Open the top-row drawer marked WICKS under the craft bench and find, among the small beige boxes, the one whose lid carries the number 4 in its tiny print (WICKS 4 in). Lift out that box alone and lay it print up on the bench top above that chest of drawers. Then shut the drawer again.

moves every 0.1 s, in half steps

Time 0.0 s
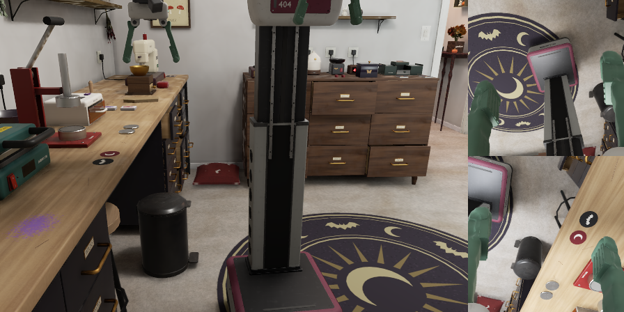C518 R449522487500600500401500486100e426440539 L543501449500600500401500486100e577464496

R500502500500500500468 L500502500
R492512492498500500500e479548515 L506506500502500500500
R481530481492500498500e465602522 L512514501504498500500
R475542475490500496500e473610521 L514518499504498502500
R469546471488500499500e485606515 L520522499506496502500
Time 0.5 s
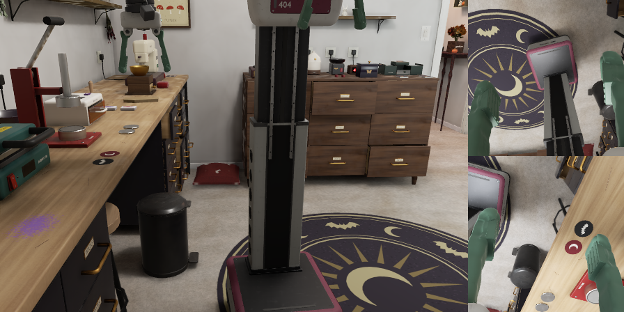C518 R444528483502600494401501486083e421458543 L545504448499600503401500485100e578465495

R464554466486502505500 L532532501510494502500
R464560462486504509500 L542542502512494501500
R468560459487504513500 L548548502514494501500
R470560459489506517500 L552552506516494503500
R474558461491508520500 L554556510516492503500
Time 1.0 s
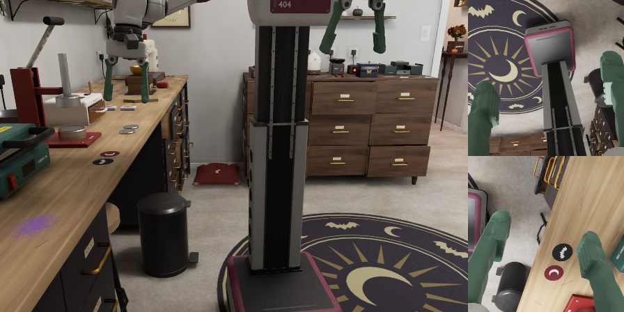C518 R435544473492598483401491491068e426494544 L558516449496599516402500479100e585470494

R480556463493508522500 L555558512516492503500
R486552465495508524500 L557558516516492503500
R493548466497510524500 L559558519516490503500
R501544468501510526500 L557558524516490503500
R507540470503510530500 L553556526516492503500
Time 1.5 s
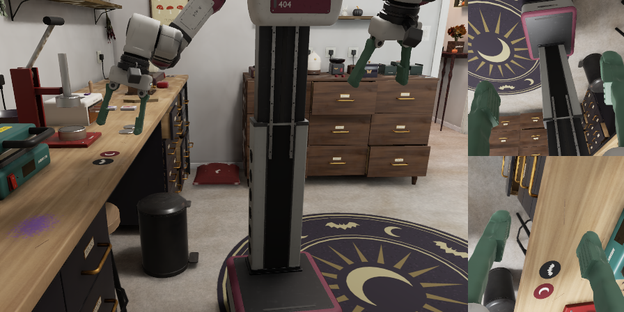C518 R433558463470594484405470499068e448519533 L573532455491595531404501470100e595479495

R513536471505510532500 L549552526516492503500
R517534473509508534500 L545548526514492503500
R523530477510506536500 L541542526514492503500
R529526479510502538500 L537538524512494501500
R531524481512500538500 L531532523508496502500
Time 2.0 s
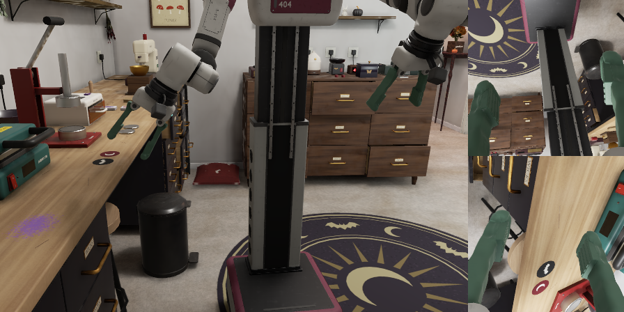C518 R439566457441581495419441499068e474527521 L585543461486590542407502464100e603484497

R527518483509500530500 L523524519506496502500
R516510491503498516500 L512512509
R502504498
hold
hold
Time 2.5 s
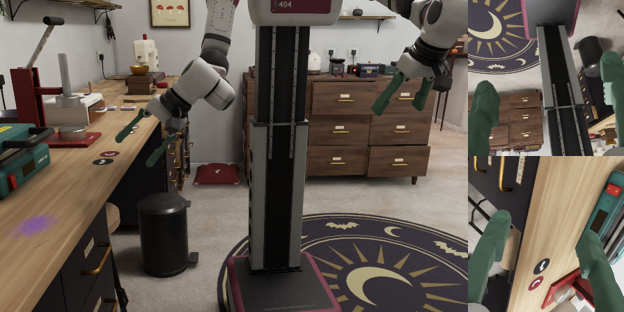C518 R442568455433574497426433497068e483527517 L587545463485589544407502463100e605487498

hold
hold
R502502500 L502504498
hold
hold
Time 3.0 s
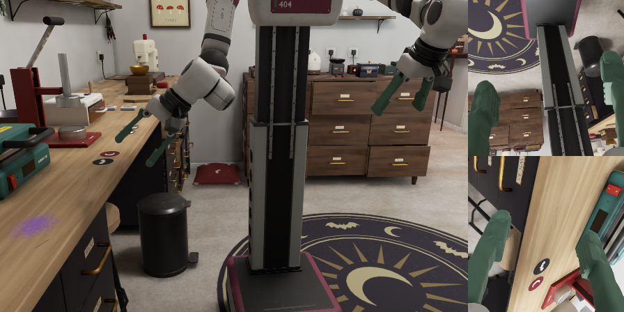C518 R442568455433574497426433497068e482527517 L587546463485589544407502463100e605487498

hold
R500506500 L500508500
R500514500e500510498 L502516500e498500496
R500524500e500524498 L500524500e498516496
R500534500e500534498 L500532498e500528498
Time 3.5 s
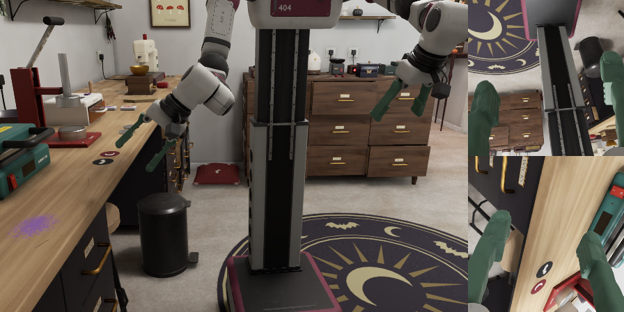C518 R442572455433574497426433497068e483529517 L587550463485589544407502463100e604488497

R500542500e500538498 L500540498500500500500e498528496
R500550500e502538498 L500550498e496522494
R500548500e502538498 L500548500e496526494
R500542500500500500500e500538498 L500542500e498532498
R500538500e500538498 L500540498e500536498
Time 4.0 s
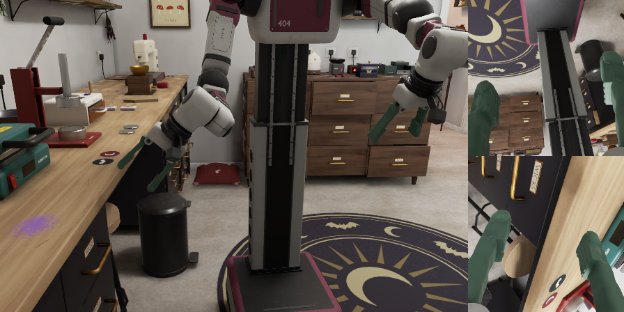C518 R442584455433574497426433497068e483540517 L587562463485589544407502463100e604496497

R500540500e500540498 L500540500e500540500
R500538500e500538498 L500538500e500540500
R500540500e500538500 L500540500e500534500
R500540500e500538500 L500540500e500536498
R500538500e500538500 L500538498e500538500
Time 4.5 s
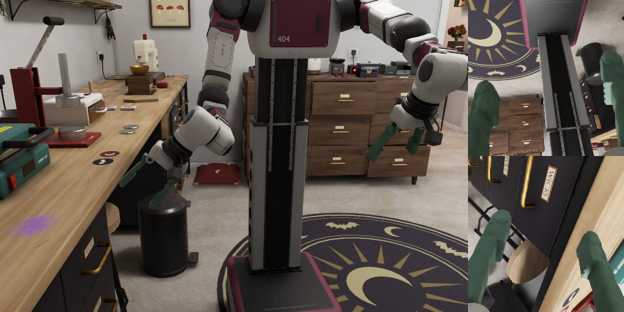C518 R442595455433574497426433497068e483551517 L587572463485589544407502463100e604507497

R500540500e500538498 L500542500e500538500
R500540500e500538498 L500540500e500536500
R500538500e500538500 L500538500e500538500
R500540500e500538500 L500540498e500536498
R500542500e500540500 L500542500e500536498
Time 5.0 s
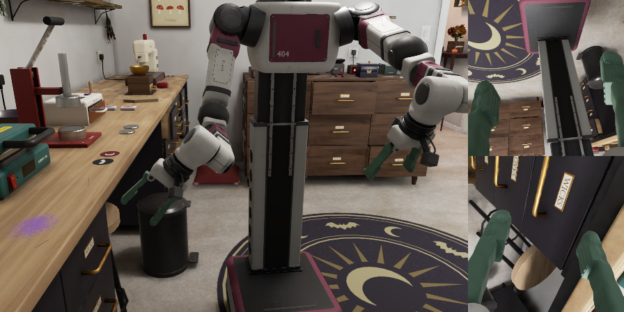C518 R442606455433574497426433497068e483561517 L587583463485589544407502463100e604518497

R500542500e500540500 L500542500e500538500
R500540500e500538500 L500542500e500538500
R500540500e500538500 L500540500e500538500
R500540500e500538500 L500538500e500538500
R500538500e500538500 L500538500e500538500
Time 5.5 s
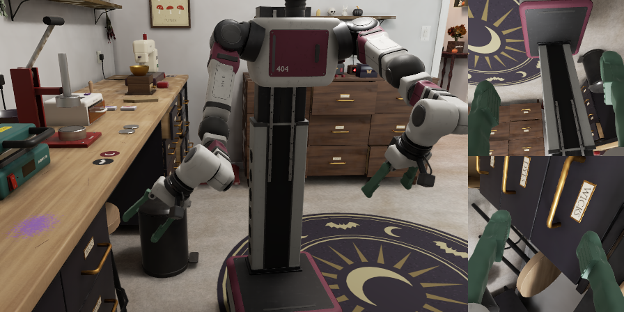C518 R442616455433574497426433497068e483572517 L587594463485589544407502463100e604529497

R500538500e500538500 L500538500e500538500
R500538500e500538500 L500538500e500538500
R500534500e498538500 L500534500e502542502
R500526500e498538500 L500526500e506550504
R500516502e498524500 L502518500e504536504
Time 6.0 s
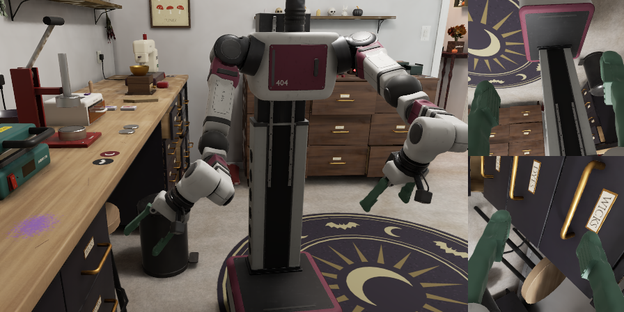C518 R442625455433574497426433497068e483583517 L587603463485589544407502463100e604541497

Re500508500 Le502510500
hold
hold
hold
R468510497500500500460
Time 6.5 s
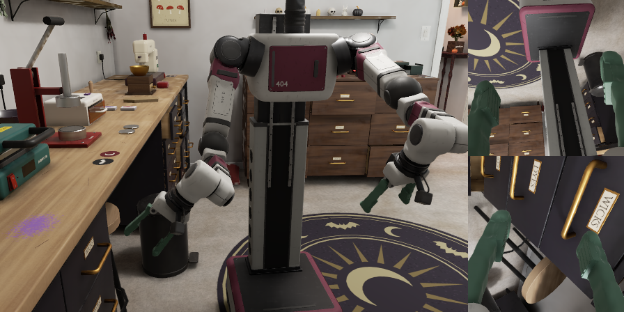C518 R441625455433574497426433497068e483584517 L588603463485589544407502463100e605542497

R436516495500500500460
R424518495500500500460
R426520497
R444528498500500500460
R462534498500500500460
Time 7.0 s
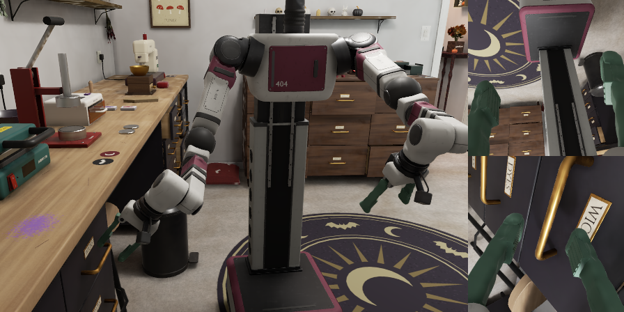C518 R423631454433574498426433497040e473579514 L587603463485589544407502463100e605542497

R472534497500500500460
R478528497498500500464 L500502500
R486520499
R494510500
R510508502
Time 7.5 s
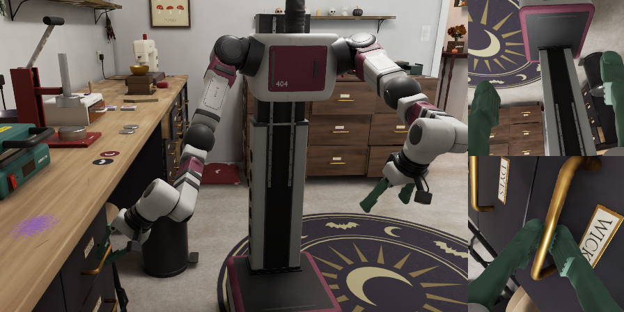C518 R418635454433574498426433498008e473576510 L587603463485589544407502463100e605542497

R528508503
R550508504
R568506505500500498500
R584502504
R596502504
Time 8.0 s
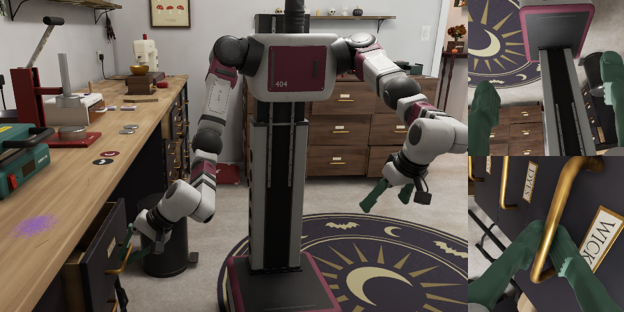C518 R433636455433574498426433497002e479581514 L587603463485589544407503463100e605543497

R602502504
R602502504
R600502502
R600502502
R600502504
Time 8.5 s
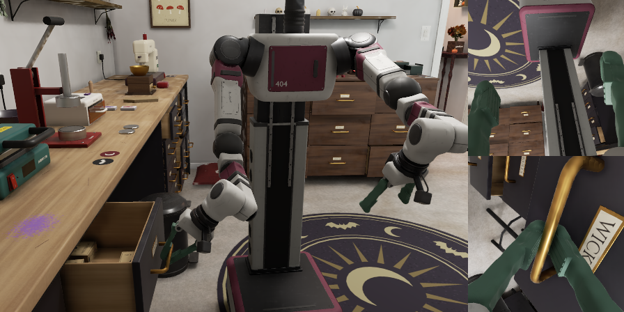C518 R459636456433574498426433497002e493584516 L587603463485589544407503463100e605542497

R600502502
R592502502
R586502500
R572502501
R562502499
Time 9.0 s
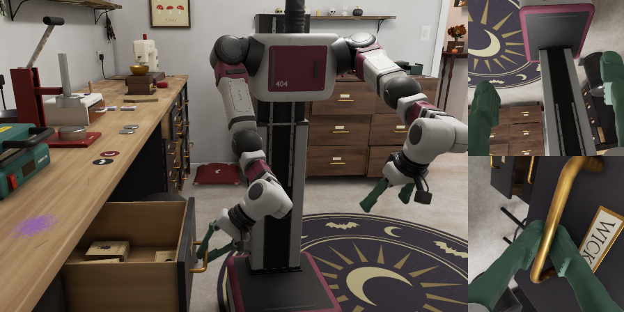C518 R479636457433574498426433497002e507582515 L587603463485589544407502463100e605542497

R548500500
R536500498
R522500497
hold
hold
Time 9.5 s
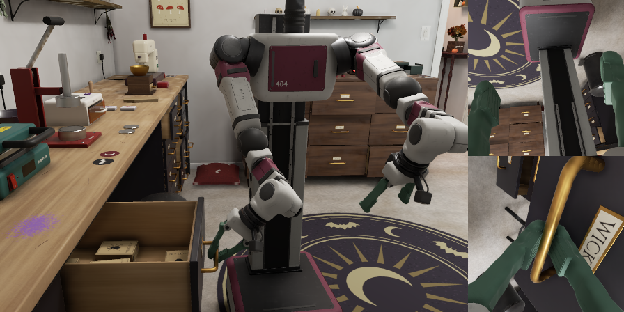C518 R484636457433574498426433497002e511580515 L587603463485589544407502463100e604542497

R510500498498500500540
R512498497498500500540
R512498497500500498540
R510496498500500498540
R510496498500502500540
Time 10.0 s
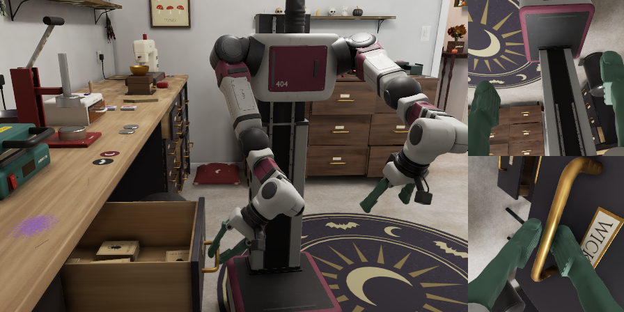C518 R486636456433574497426433497016e511580515 L588603463485589544407502463100e605542497

R506498500500502500540
R512490501500502492540
R520478503499502484540
R526462503499502478540
R528446501499502472535
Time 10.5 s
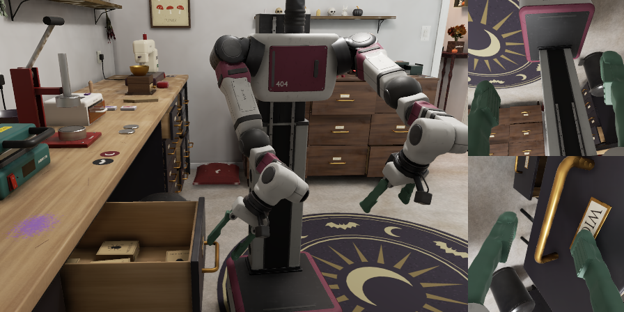C518 R491628457444583498417444499061e512581517 L587603463485589544407502463100e604542497

R520428499493498470500
R504416498485496475500
R486416503479494479500
R466426509475492481500
R441450519473490481500
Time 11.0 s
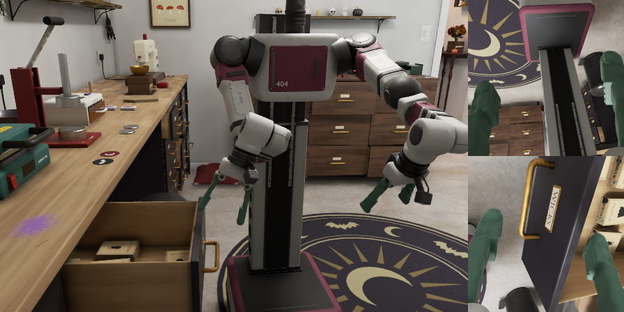C518 R488607458466591478406465501082e508585522 L587603463485589544407502463100e604542497

R419472526475490483500
R409488530481490483500
R409498532487490483500
R413508536501494484500
R419518536517496485500
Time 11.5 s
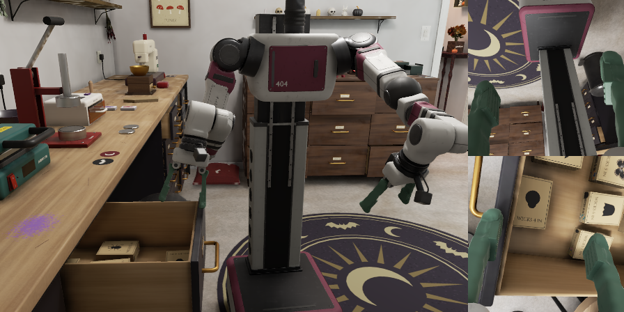C518 R464605467483593467402481496082e473590535 L587603463485589544407502463100e604542497

R437530531527498487500
R459540524532502489500
R479548517531504487500
R491554512531504487500
R498552508527504487500
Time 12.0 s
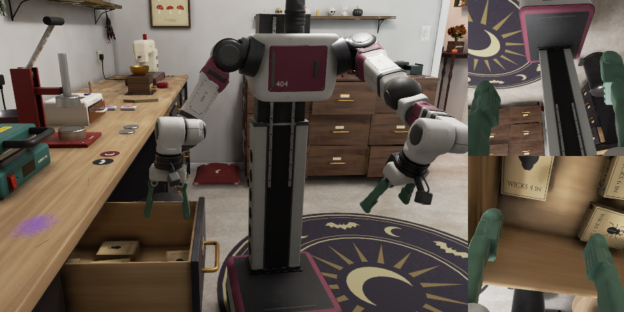C518 R455617472495600497400495495082e455581534 L587603463485589544407502463100e605542497

R504546504523504487500
R504528502514504493500
hold
R500502500500500500500
hold
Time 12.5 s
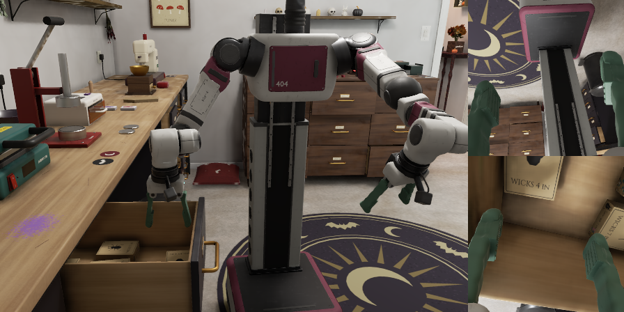C518 R456622473500600505400500496082e457581530 L587603463485589544407502463100e605542497

hold
R503516482498496500500
R504532464496492500500
R506540454494492500500
R508544452494492500500
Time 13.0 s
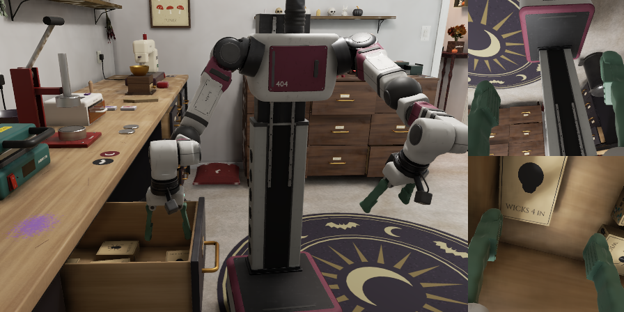C518 R457629465500600503400500491082e461581525 L587603463485589544407502463100e604542497

R508544460494492500500
R509542472496492500500
R507538484496496500500
R506534494
R506528498
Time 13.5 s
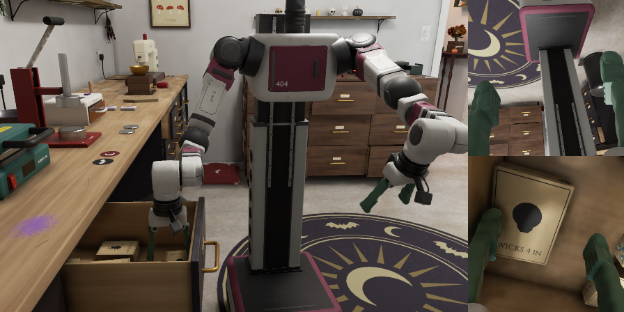C518 R459639459500600500401500487082e468582520 L587603463485589544407502463100e605542497

R502520500
R488512499
R474510497
R466510497
R466508497
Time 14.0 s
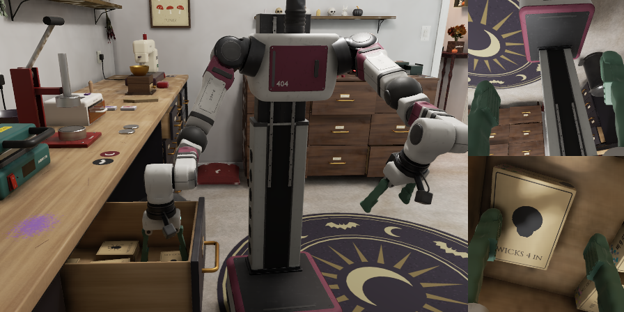C518 R454640458501600500401501487083e467580519 L588603463485589544407502463100e605542497

R476508499
hold
hold
R512498503
R524494505
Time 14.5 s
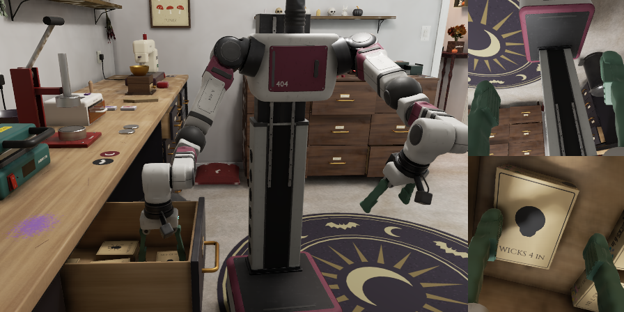C518 R454639459501600500401501487082e466580519 L587603463485589544407502463100e604542497

R526506503
R520524503
R512530501
R504528500
R500518500
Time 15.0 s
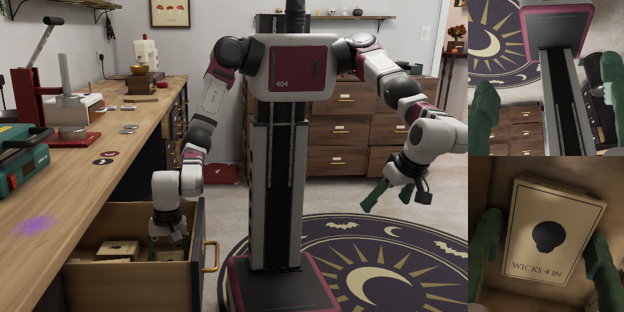C518 R458645459500600500401500487082e470582519 L587603463485589544407502463100e605542497

hold
hold
R500502500500500500483
R500504500
hold
hold
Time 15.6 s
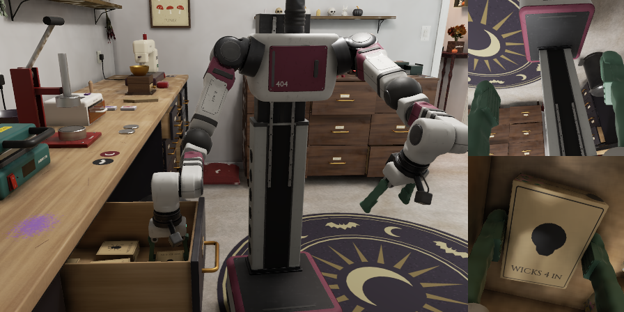C518 R458645459500600500401500487070e470582519 L587603463485589544407502463100e605542497

hold
hold
hold
R500500500500500500496
R500488500
R500472500
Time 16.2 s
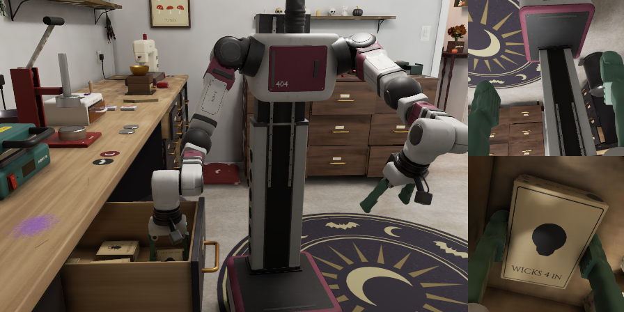C518 R458643459500600500401500487068e470582519 L587603463485589544407502463100e605542497

R500452500500500498500
R500436500500500496500
R498422500500500494500
R498412498498500492500
R496408498498500492500
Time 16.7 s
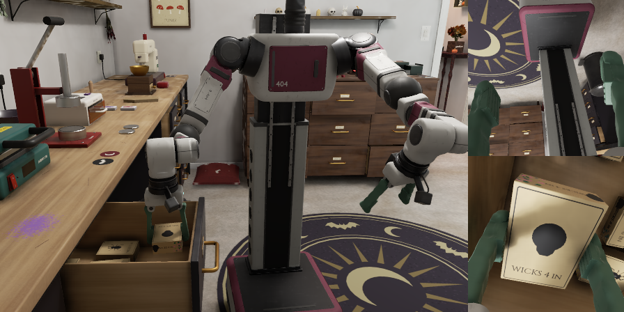C518 R458622459504600498401504487067e462579521 L587603463485589544407502463100e604542497

R492408500498500492500
R490414500498498494500
R490428498500498496500
R492458498
R496486500500500498500
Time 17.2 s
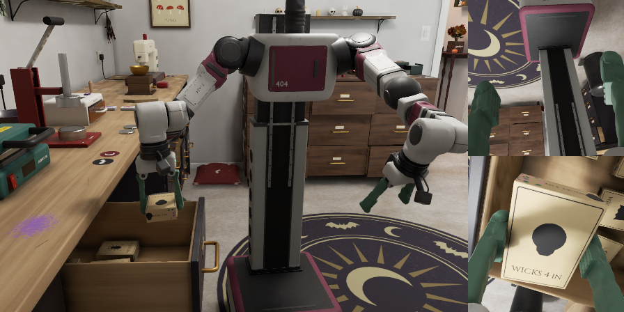C518 R456604459508600497401507486067e450570520 L587603463485589544407502463100e604542497

R500500500
hold
hold
hold
R492462498498500500500
R482422497496500498500
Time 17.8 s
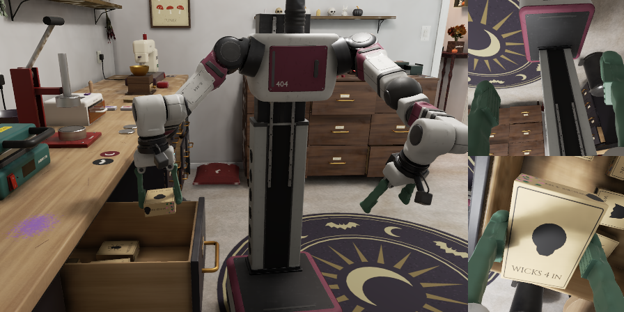C518 R454598458508600495401507486067e447568520 L587603463485589544407502463100e605542497

R472408499
R462410500
R442424499500502502500
R420446498502504504500
R406472498504504506500
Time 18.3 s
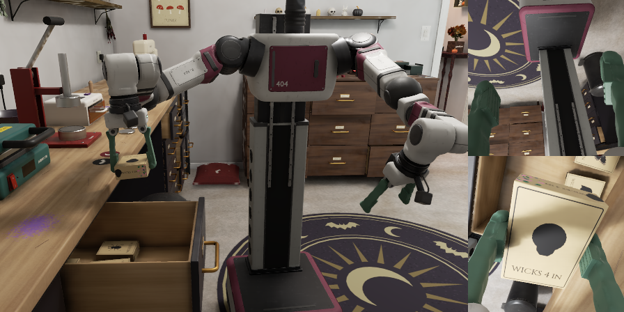C518 R438578458507600495401507488067e434547519 L587603463485589544407502463100e605542497

R398492498504504506500
R400502498504506506500
R406504496502506508500
R416506498500506510500
R426510497
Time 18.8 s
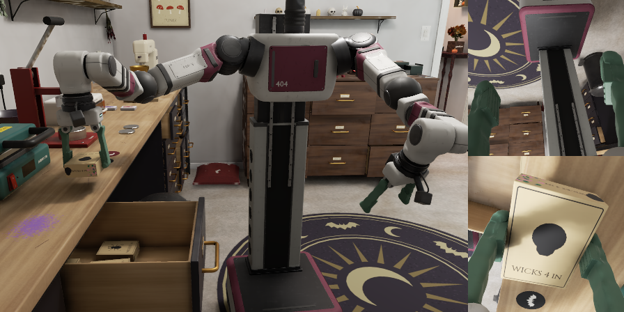C518 R412577458503600498400503494067e434541515 L587603463485589544407502463100e605542497

R440520499500504506500
R456530500500504506500
R476536499502502506500
R492540500
R500534500502500502500
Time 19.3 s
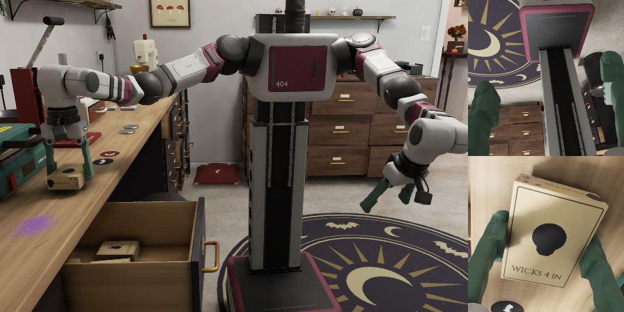C518 R404586458500600499400500496067e438541509 L587603463485589544407502463100e605542497

R502524500502502500500
R500512500
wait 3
R500506500500500500517
hold
R500508500
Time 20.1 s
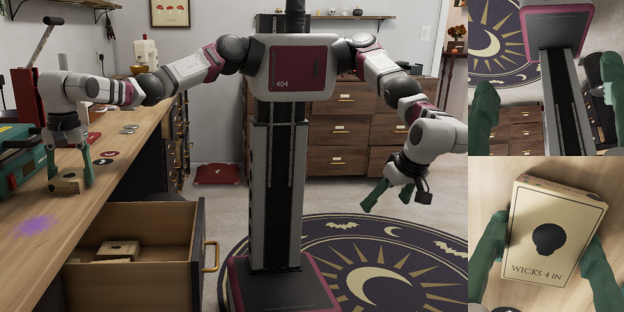C518 R404587458500600500400500497067e439542508 L587603463485589544407502463100e605542497

hold
hold
R500502498
R500486500
R502468500
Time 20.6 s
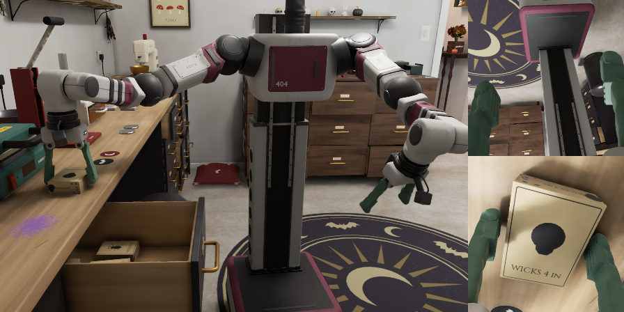C518 R404586458500600500400500497084e439542508 L587603463485589544407502463100e604542497

R510452500
R520444499
R540458500
R556478500
R540494500
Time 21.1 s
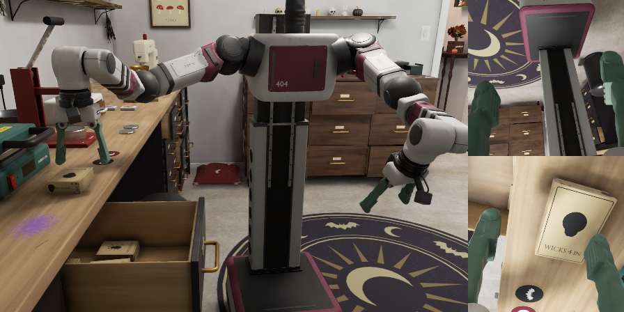C518 R414575457499600499400499496084e436540512 L587603463485589544407502463100e604542497

hold
hold
hold
R536506498496496502460
R574510497490494504460
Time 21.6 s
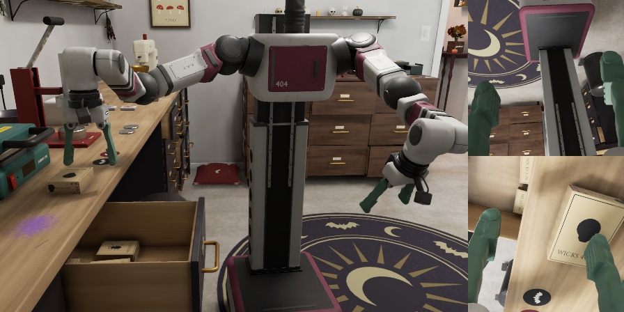C518 R419576457498600497400498495084e435542514 L587603463485589544407503463100e605542497

R592516500488494505460
R598520502486496503500
R602526500484496503500
R600528496482496501460
R600532496480496497460
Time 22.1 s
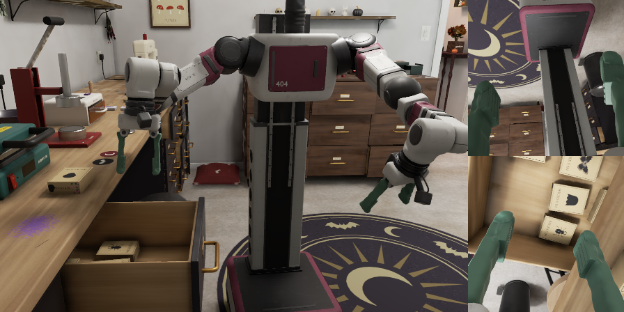C518 R446581456495598482401493491058e436554520 L587603463485589544407502463100e605542497

R600536498478496495460
R596540498476496493460
R594544496476496491460
R592546496480498493465
R592548496484500495500
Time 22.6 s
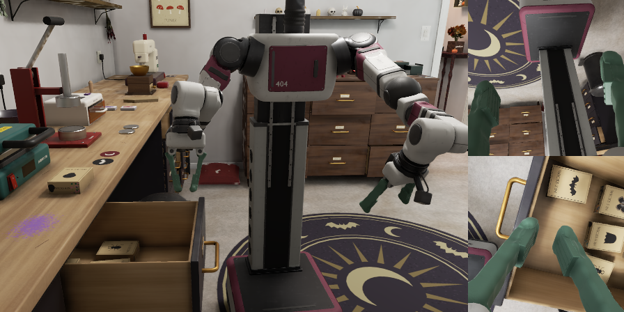C518 R473592455501592461401497490013e458579523 L587603463485589544407502463100e604542497

R590550498492504498500
R586554500500506502500
R578562503514508509500
R566570505525508515500
R550576506529508519500
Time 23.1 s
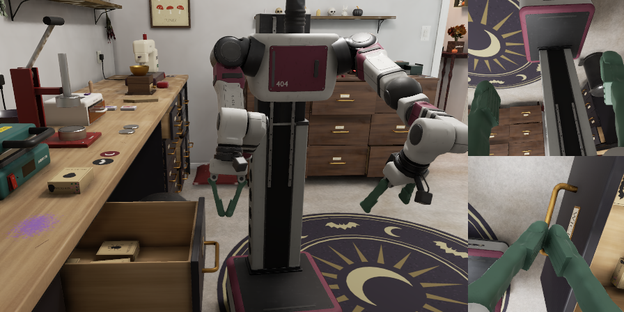C518 R494609456492595471401490495000e497588524 L588603463485589544407502463100e605542497

R530582507529508521500
R514586505525508523500
R502588504523506523500
R496586504523506521500 L500502500
R492580502519504519500
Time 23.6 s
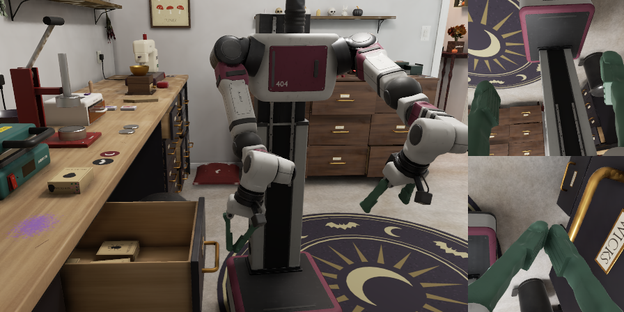C518 R497633457471595496405470496000e507584520 L587603463485589544407502463100e604542497

R480558501509502514500
R466532499500502506500
R456514500498502504500
R448506498500500504500
R428504497500500506500
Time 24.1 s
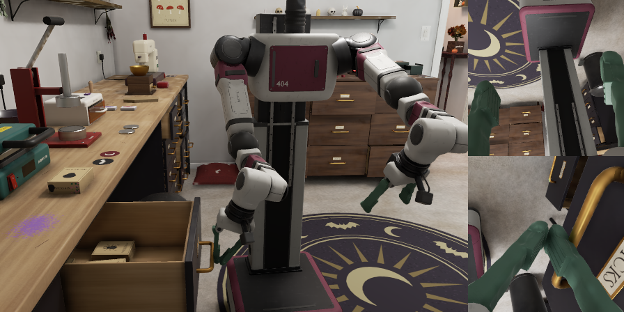C518 R487639457464593499407464496000e504584517 L588603463485589544407502463100e605542497

R410504496498500508500
R394504495498500510500
R388504495500502510500
R386504495500502510500
R388504497499500512500
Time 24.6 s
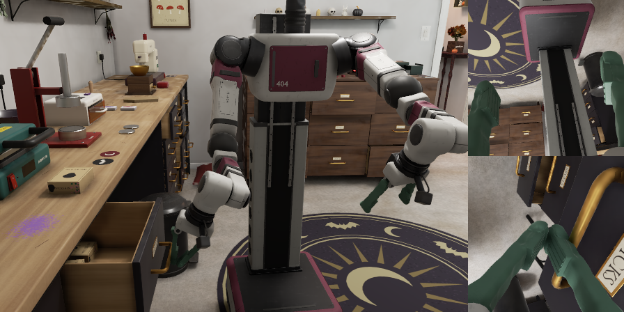C518 R459639455456590498410456496000e489584516 L588603463485589544407502463100e604542497

R390502497499500512500
R394502499500502510500
R404502496500502510500
R412502498498500510500
R422502497498500508500
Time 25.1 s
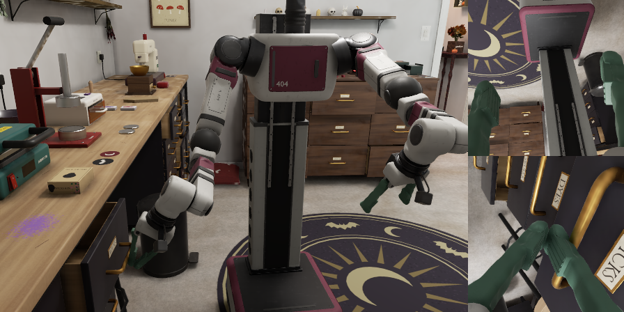C518 R435640454448585498415448496000e477581514 L588603463485589544407502463100e604542497

R430502499500502506500
R442500501500502506500
R450500500
R460500500498500504500
R472500501
